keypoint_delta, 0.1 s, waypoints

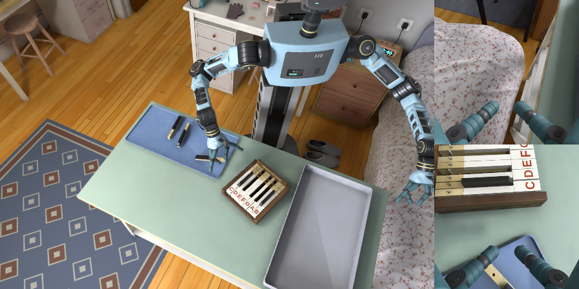R 31 1156 680, 34 82 -46, -77 -4 -64, 112, tips 19 -88 118, 19 88 118, -19 17 131, -19 -17 131. L 784 1129 472, -9 69 -71, -99 -1 11, 112, tips 19 88 119, 19 -88 119, -19 -17 132, -19 17 131. Base. Camera 1254, 0 83 55, 100 0 0

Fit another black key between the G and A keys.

R458504563488495442448494508t500500500i500500500m500500500 L501502501499497497499497497t500501500i500500500m500500500r500500500 B500500500
